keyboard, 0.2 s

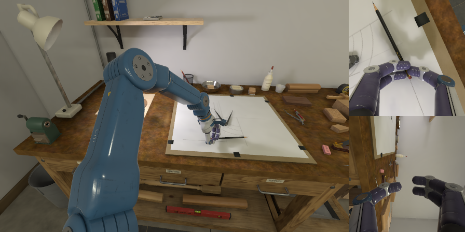R 576 403 234, 12 -2 99, -16 -99 -1, 20, tips 0 -19 130, 12 18 131, -12 18 130. L 187 530 546, 42 91 2, -48 25 -84, 0, tips 0 9 129, 12 -2 129, -12 -7 131. Camera 1462, -1 58 81, 100 2 0

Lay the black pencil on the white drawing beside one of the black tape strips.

L> a40 r2 w12 e5 thumb 0 -1 0
